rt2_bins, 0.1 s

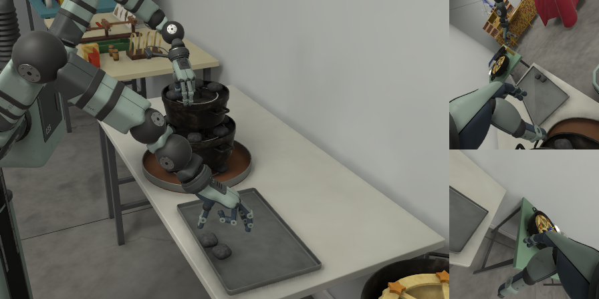R 571 -298 1024, 0 -1 -100, 100 0 0, 81, tips 12 -10 103, 20 88 105, 5 89 105, -9 34 56. L 431 295 1069, 0 0 -100, -45 89 0, 68, tips 12 1 105, 20 -80 106, 6 -80 105, -8 -34 55. Base. Camera 594 -1208 1675, -2 89 -46, 100 2 0

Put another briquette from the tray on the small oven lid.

0 128 128 128 128 128 128 1 128 128 128 128 128 128 128 128 128 128 128 128 133 112 118 128 128 127 38 128 128 128 128 128 128 128 128 128 128 128 128 128 128 128
